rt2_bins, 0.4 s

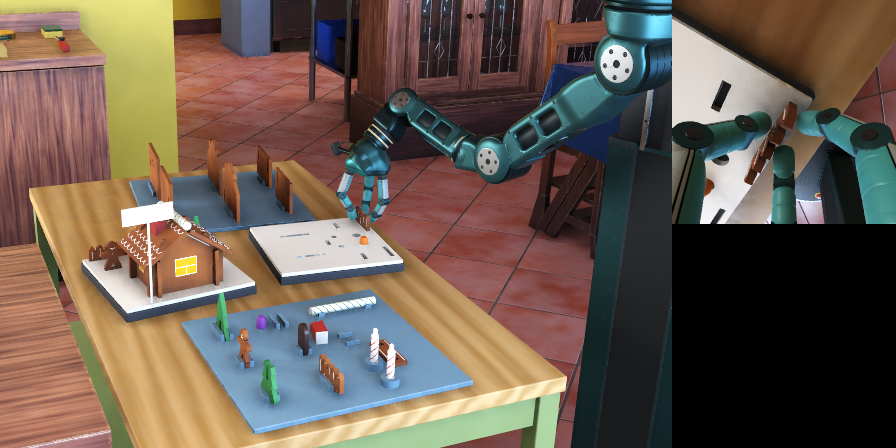R 143 -552 44, 8 -3 -100, -90 42 -9, 25, tips 0 -20 152, 18 10 153, -18 10 153. Base. Camera 1558 825 783, -65 -67 -36, -72 69 2

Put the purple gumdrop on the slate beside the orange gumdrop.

0 132 130 155 128 128 128 207 128 127 128 128 128 128 128 128 128 128 128 128
